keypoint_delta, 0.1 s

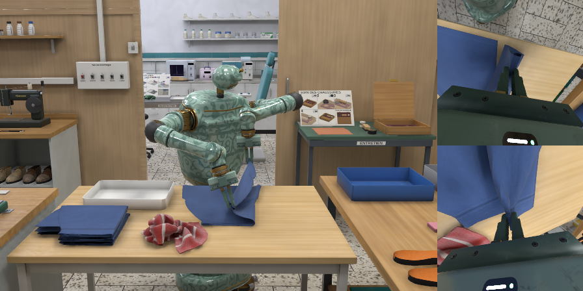R 43 614 1633, 30 92 -26, 95 -30 2, 8. L 144 548 2039, 7 100 0, 100 -7 -1, 8. Base. Camera 1490, 0 23 97, 100 1 0

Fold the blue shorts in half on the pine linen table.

R505500500504498499495501499 L500500500495500500504499500 B497496500
